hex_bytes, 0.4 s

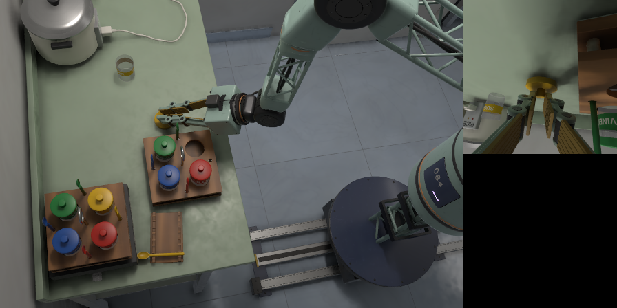R -54 1222 634, -84 53 15, -18 0 -98, 15. Camera 1267, 11 92 39, 99 -12 0

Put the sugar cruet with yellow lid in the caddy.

5746CC80481980F810F4B
